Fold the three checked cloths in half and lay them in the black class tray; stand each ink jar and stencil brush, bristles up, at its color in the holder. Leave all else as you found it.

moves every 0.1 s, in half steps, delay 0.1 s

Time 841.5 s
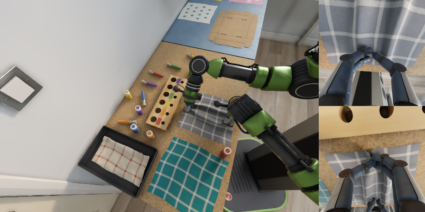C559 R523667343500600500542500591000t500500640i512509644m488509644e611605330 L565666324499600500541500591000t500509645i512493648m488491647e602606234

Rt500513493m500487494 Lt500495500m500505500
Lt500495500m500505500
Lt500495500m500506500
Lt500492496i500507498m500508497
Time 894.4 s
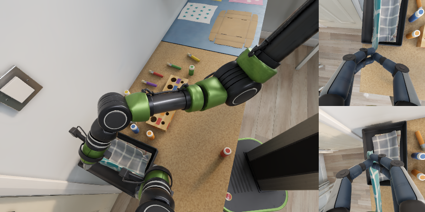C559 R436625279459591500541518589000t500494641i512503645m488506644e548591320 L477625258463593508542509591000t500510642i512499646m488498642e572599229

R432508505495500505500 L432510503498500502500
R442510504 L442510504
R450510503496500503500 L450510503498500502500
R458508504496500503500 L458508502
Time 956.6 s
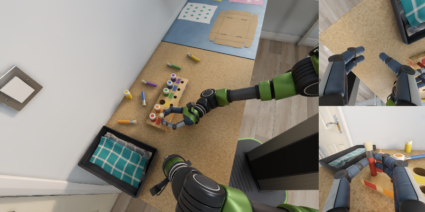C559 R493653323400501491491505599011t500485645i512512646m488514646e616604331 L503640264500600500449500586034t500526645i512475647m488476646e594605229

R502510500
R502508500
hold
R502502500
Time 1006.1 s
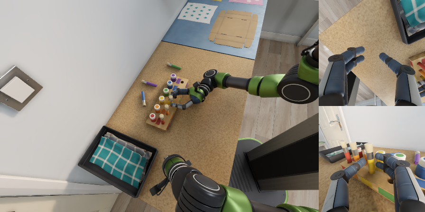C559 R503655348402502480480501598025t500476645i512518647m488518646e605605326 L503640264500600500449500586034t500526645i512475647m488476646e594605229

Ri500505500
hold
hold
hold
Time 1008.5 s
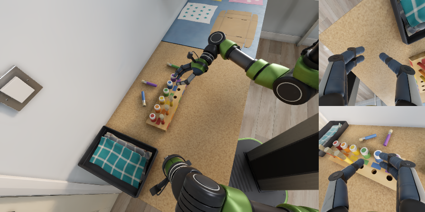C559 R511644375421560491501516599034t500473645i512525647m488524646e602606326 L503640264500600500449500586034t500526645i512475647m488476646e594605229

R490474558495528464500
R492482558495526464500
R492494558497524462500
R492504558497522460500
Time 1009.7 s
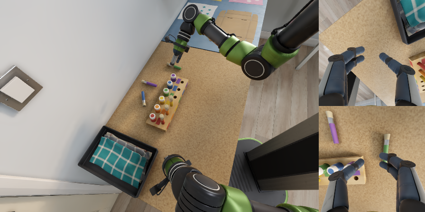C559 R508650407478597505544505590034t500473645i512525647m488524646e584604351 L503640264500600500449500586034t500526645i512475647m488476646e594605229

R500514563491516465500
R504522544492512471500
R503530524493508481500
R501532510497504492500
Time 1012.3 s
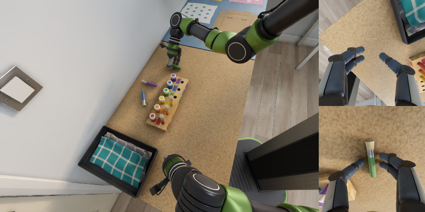C559 R508666418500600500552500585034t500474645i512525647m488524646e571597366 L503640264500600500449500586034t500526645i512475647m488476646e594605229

hold
Rt500505500i500495500m500496500
hold
Rm500496500
Rt500505500i500494500m500496500
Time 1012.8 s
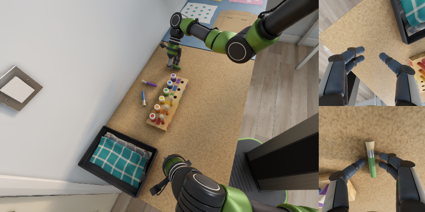C559 R508666418500600501552500585030t500476645i512524647m488522646e571597366 L503640264500600500449500586034t500526645i512475647m488476646e594605229

Rt500505500m500496500
Rt500505500i500494499m500496500
Rt500505500i500494499m500496500
Rt500505500i500493499m500496500
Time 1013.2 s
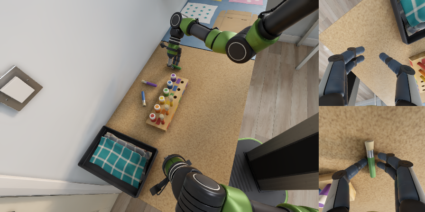C559 R508666418500600501553499585021t500481645i512521647m488518646e571597366 L503640264500600500449500586034t500526645i512475647m488476646e594605229

R502500498i500495500m500496500
Rt500505500i500496500m500496500
Rt500500499i500495500m500498500
Rt500505498i500497499m500497499
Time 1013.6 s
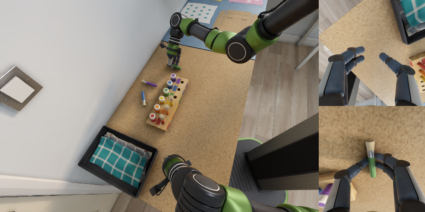C559 R508666418500600500552500585014t500484646i512515647m488515647e571597366 L503640264500600500449500586034t500526645i512475647m488476646e594605229

Rt500510496i500494498m500494498
Rt500514494i500492496m500491496
hold
Rt500513495i500491496m500491496
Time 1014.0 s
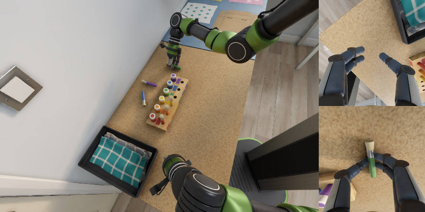C559 R508666418500600500552500585011t500486645i512514646m488514646e571597366 L503640264500600500449500586034t500526645i512475647m488476646e594605229

Rt500512496
hold
hold
R504494497
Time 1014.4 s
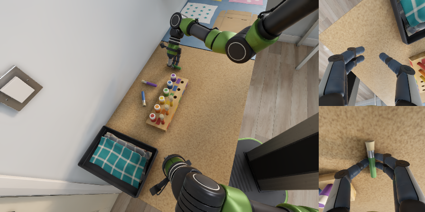C559 R508666418500600500552500585011t500486645i512514646m488514646e571597366 L503640264500600500449500586034t500526645i512475647m488476646e594605229

R504488497
R504478499500500498500
R502470500
R495456495501498508500
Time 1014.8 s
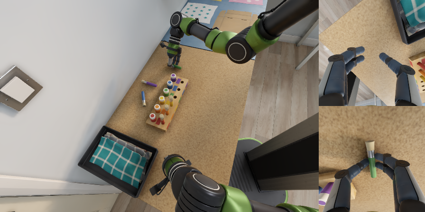C559 R508665418500600500552500585011t500486645i512514646m488514646e571598366 L503640264500600500449500586034t500526645i512475647m488476646e594605229

R488448489502496518500
R485450480502492530500
R482458470501488538500
R479462464502486544500
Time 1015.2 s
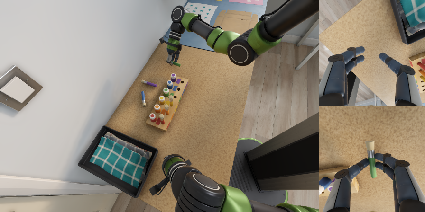C559 R506657416489599501550505587011t500486645i512514646m488514646e575600362 L503640264500600500449500586034t500526645i512475647m488476646e594605229

R477462463504486546500
R477460463506486546500
R477458463506486546500
R479458463506488546500
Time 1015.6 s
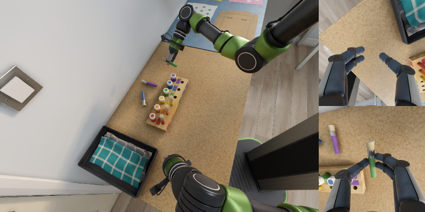C559 R501651410466594501541513590011t500486645i512514646m488514646e580602357 L503640264500600500449500586034t500526645i512475647m488476646e594605229

R480458460506488548500
R484460458506488548500
R488462457506488548500
R494464454508488545500
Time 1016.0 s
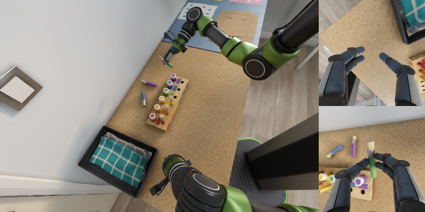C559 R496643403439579501528520594011t500486645i512514646m488514646e587605348 L503640264500600500449500586034t500526645i512475647m488476646e594605229

R499466450508488545500
R511470444508486545500
R522474437506486546500
R532480425506484546500
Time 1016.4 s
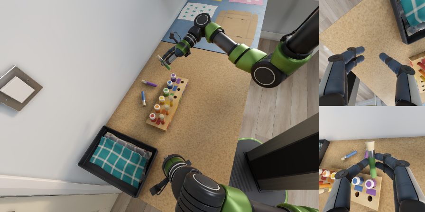C559 R496638396422563500517521596011t500486645i512514646m488514646e591606342 L503640264500600500449500586034t500526645i512475647m488476646e594605229

R541488416508482545500
R546496409510480543500
R546504405510480543500
R538516406512482543500
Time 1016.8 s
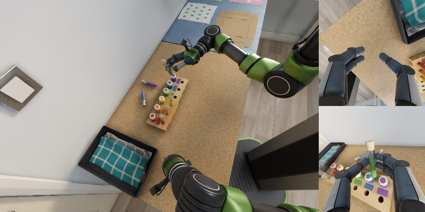C559 R502635380407537492499518598011t500486645i512514646m488514646e601606328 L503640264500600500449500586034t500526645i512475647m488476646e594605229

R530526411514486543500
R519534419516490542500
R512540428518494540500
R511548444516498532500
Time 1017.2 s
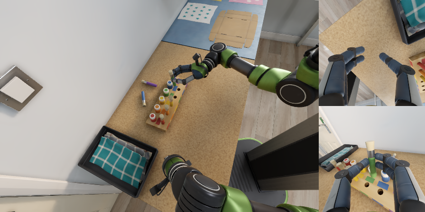C559 R507639365402514487488508599011t500486645i512514646m488514646e605605321 L503640264500600500449500586034t500526645i512475647m488476646e594605229

R513552460513500524500
R511548478
R509540493
R506524499
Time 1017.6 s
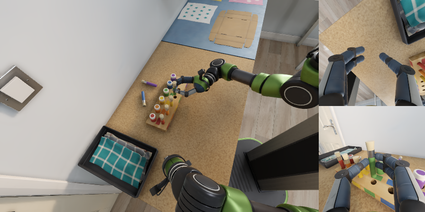C559 R508647358401501487487500599011t500486645i512514646m488514646e605605322 L503640264500600500449500586034t500526645i512475647m488476646e594605229

hold
hold
hold
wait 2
R500500502
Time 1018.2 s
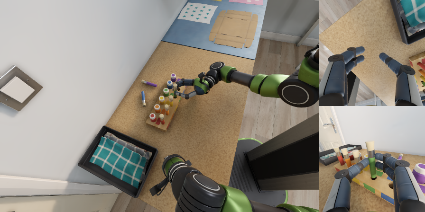C559 R509649358401501487487499599011t500486645i512514646m488514646e605605322 L503640264500600500449500586034t500526645i512475647m488476646e594605229

hold
hold
hold
R504502497
R503504495
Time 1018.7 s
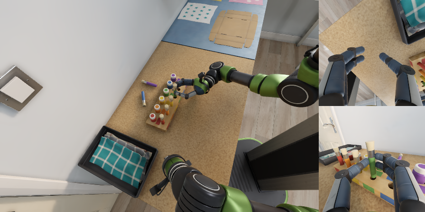C559 R509650359401501487487499599011t500486645i512514646m488514646e605605323 L503640264500600500449500586034t500526645i512475647m488476646e594605229

R503504495
R504504497
R502504498
R502504500
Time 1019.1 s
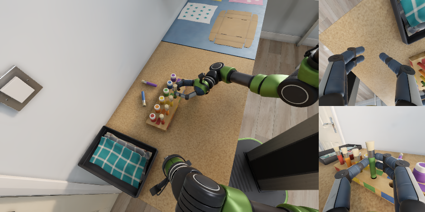C559 R509651358401501487487499599011t500486645i512514646m488514646e605605323 L503640264500600500449500586034t500526645i512475647m488476646e594605229

R502504500
R502504500
hold
hold
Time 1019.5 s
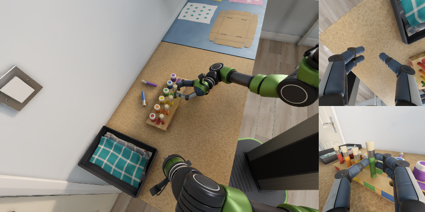C559 R509651358401501487487499599011t500486645i512514646m488514646e604605323 L503640264500600500449500586034t500526645i512475647m488476646e594605229

hold
hold
hold
hold
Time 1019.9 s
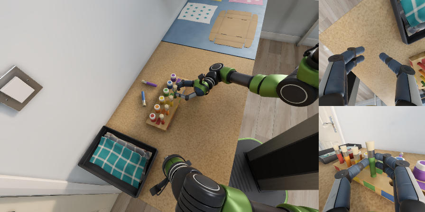C559 R509652358401501487487499599011t500486645i512514646m488514646e604605323 L503640264500600500449500586034t500526645i512475647m488476646e594605229

R502500500
R502502500
R502506500
R502510500
R502512500
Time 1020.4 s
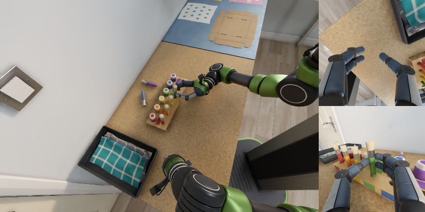C559 R509652358401501487487499599011t500486645i512514646m488514646e604605324 L503640264500600500449500586034t500526645i512475647m488476646e594605229

R502512500
R502510500
R502508500
hold
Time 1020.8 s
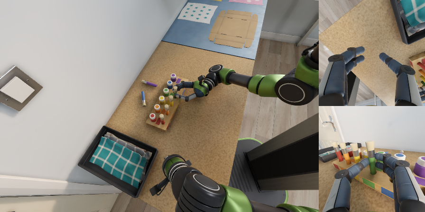C559 R509655358401501487487500599011t500486645i512514646m488514646e603605325 L503640264500600500449500586034t500526645i512475647m488476646e594605229

R502502500
hold
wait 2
Rt500506498i500495498m500495498
Rt500501500i500499500m500499500
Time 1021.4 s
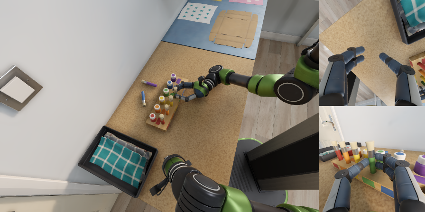C559 R509655358401501487487499599011t500486645i512514646m488514646e603605325 L503640264500600500449500586034t500526645i512475647m488476646e594605229

Rt500498500i500501500m500502500
Rt500497500i500503500m500503500
Rt500496500i500504500m500504500
Rt500491500i500508500m500508500
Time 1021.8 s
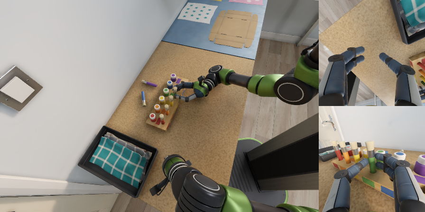C559 R509655358401501487487499599015t500484645i512516646m488516646e603605325 L503640264500600500449500586034t500526645i512475647m488476646e594605229

Rt500489500i500510500m500510500
hold
hold
hold
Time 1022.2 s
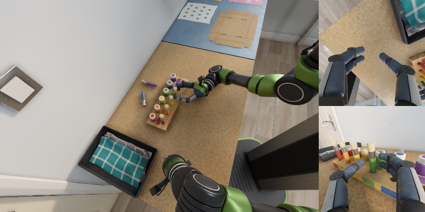C559 R509655358401501487487499599035t500473645i512525646m488526646e603605325 L503640264500600500449500586034t500526645i512475647m488476646e594605229

hold
hold
hold
hold
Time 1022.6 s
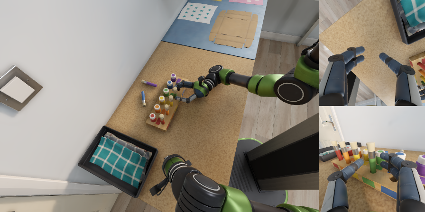C559 R509655358401501487487499599038t500472645i512527646m488527646e603605325 L503640264500600500449500586034t500526645i512475647m488476646e594605229

R502496498
R502490498498500500500
R504484497
R506478497
R510460497498500500500
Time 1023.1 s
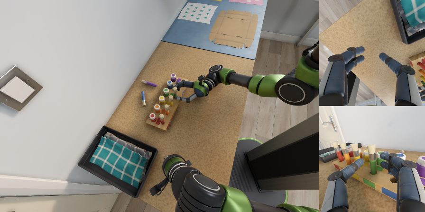C559 R509653358401501487487500599038t500472645i512527646m488527646e604605324 L503640264500600500449500586034t500526645i512475647m488476646e594605229

R512434496498500498500
R506416499502500498500
R496410503510496497500
R482426504518492496500
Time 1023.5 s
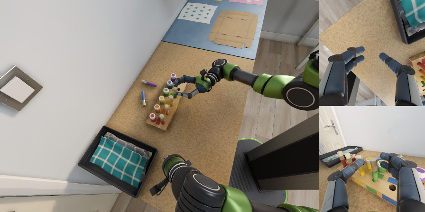C559 R510641358401503487487499599038t500472645i512527646m488527646e608604318 L503640264500600500449500586034t500526645i512475647m488476646e594605229

R472456502527486490500
R466480503532482486500
R462490501536480483500
R462492501538482483500
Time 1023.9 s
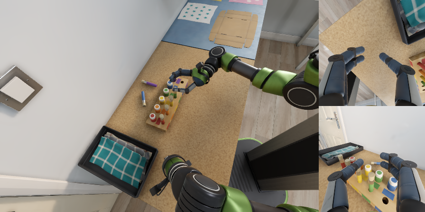C559 R504636358403514479477484596038t500472645i512527646m488527646e607605322 L503640264500600500449500586034t500526645i512475647m488476646e594605229

R462494501540482482500
R462494499540482480500
R462496499540482480500
R460496499540484482500
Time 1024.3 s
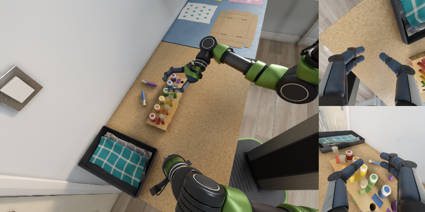C559 R498635358408528474465467588038t500472645i512527646m488527646e605605326 L503640264500600500449500586034t500526645i512475647m488476646e594605229

R462500499540484482500
R461500497540482482500
R461504497538482483500
R461506497538482485500
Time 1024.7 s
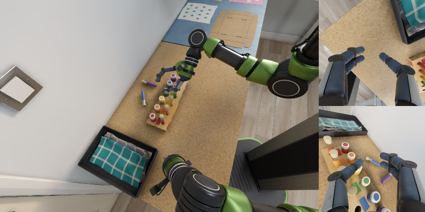C559 R491636358414544473453452574038t500472645i512527646m488527646e600606332 L503640264500600500449500586034t500526645i512475647m488476646e594605229

R462508499541482486500
R462510499541480486500
R462512499541480488500
R462516501539478489500
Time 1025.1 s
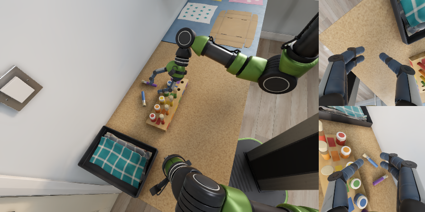C559 R484638358422558476439440552038t500472645i512527646m488527646e591606338 L503640264500600500449500586034t500526645i512475647m488476646e594605229

R462520503539478489500
R462524503539478487500
R462526505539476487500
R462528505537476487500
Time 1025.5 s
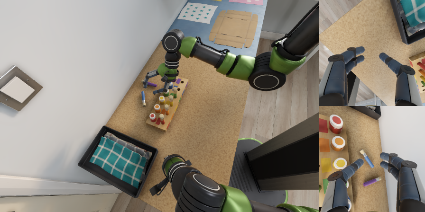C559 R477643359430569481429435529038t500472645i512527646m488527646e582605341 L503640264500600500449500586034t500526645i512475647m488476646e594605229

R462530505537474487500
R464530505536474485500
R466530505536474485500
R466530505534476483500
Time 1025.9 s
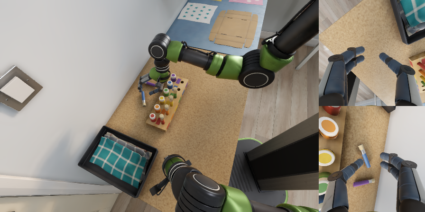C559 R470649360439578486421438503038t500472645i512527646m488527646e573603342 L503640264500600500449500586034t500526645i512475647m488476646e594605229

R464532505532478480500
R470534504523484477500
R482536504515490474500
R492532501507496475500
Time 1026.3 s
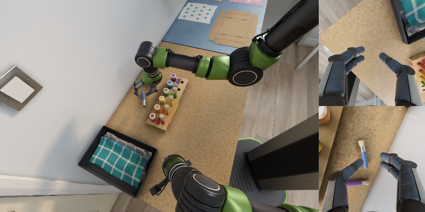C559 R466655361449586492416448487038t500472645i512527646m488527646e565601343 L503640264500600500449500586034t500526645i512475647m488476646e594605229

R500524500503500479500
R502514498500502486500
hold
R502500500
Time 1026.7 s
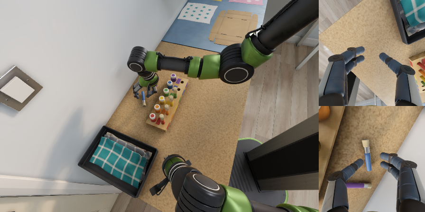C559 R465659361459591493410459485038t500472645i512527646m488527646e556597344 L503640264500600500449500586034t500526645i512475647m488476646e594605229

hold
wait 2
R500502498501500496500
R498508498503502492500
R496512499502502486500
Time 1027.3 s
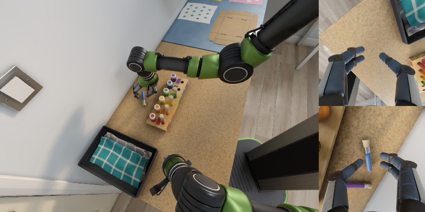C559 R465660361461592494409460486038t500472645i512527646m488527646e555596344 L503640264500600500449500586034t500526645i512475647m488476646e594605229

R496514499504500481500
R498514498503500477500
R498514498505500475500
R498514500505500475500
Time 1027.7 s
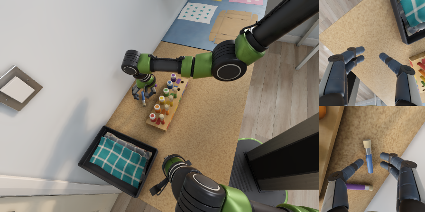C559 R464663361471596496405471485038t500472645i512527646m488527646e547592345 L503640264500600500449500586034t500526645i512475647m488476646e594605229

R498514498505500475500
R500512498503500477500
R500508498503500479500
R502506500502500484500
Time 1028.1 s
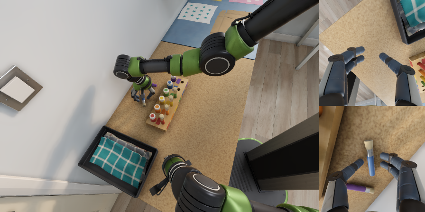C559 R464665361486599498402486485037t500472645i512527646m488527646e536584345 L503640264500600500449500586034t500526645i512475647m488476646e594605229

R502506500502500488500
hold
R502504500t500498501
hold
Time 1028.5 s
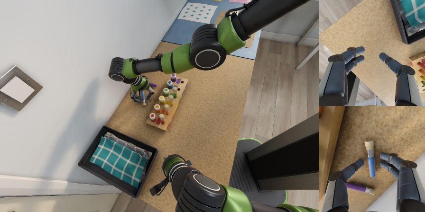C559 R464666361493600499401493485036t500474645i512527646m488527646e531579346 L503640264500600500449500586034t500526645i512475647m488476646e594605229

Rt500497501
hold
Rt500497501
Rt500496501
R504504499
Rt500503501i500496500m500496500
hold
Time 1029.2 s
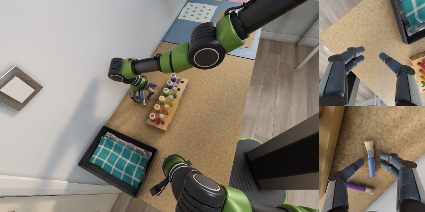C559 R464666361493600499401493485037t500473645i512527646m488527646e530579346 L503640264500600500449500586034t500526645i512475647m488476646e594605228

Rt500504500i500496500m500496500
Rt500505500i500496500m500496500
Rt500505500i500496500m500496500
Ri500496500m500496500
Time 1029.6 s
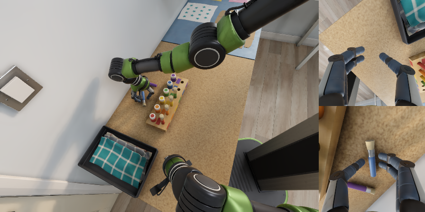C559 R465666361494600499401494485029t500476645i512522646m488522646e531579346 L503640264500600500449499586034t500526645i512475647m488476646e594605229

Rt500505500i500496500m500496500
Rt500506500i500496500m500496500
Ri500496500m500496500
Ri500496500m500496500
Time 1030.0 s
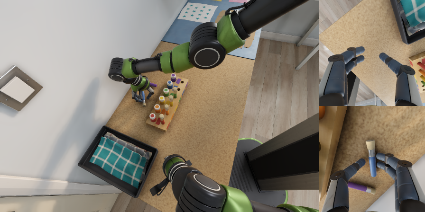C559 R465666361494600499401494485024t500476646i512517646m488518646e531579346 L503640264500600500449499586034t500526645i512475647m488476646e594605229

Rt500507499i500496500m500496500
Ri500496500m500496500
Rt500507499i500496500m500496500
Rt500507499i500496500m500496500
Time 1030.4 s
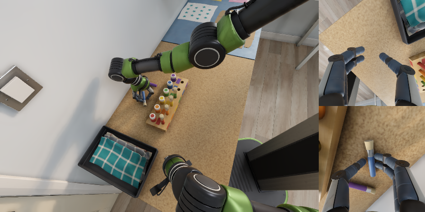C559 R465666361494600499401494485018t500478646i512514646m488514646e530579346 L503640264500600500449499586034t500526645i512475647m488476646e594605229

Ri500496500m500496500
Ri500495500m500496500
Rt500503499i500499500m500499500
Rt500508497i500496498m500496498
Rt500513495i500493496m500493496
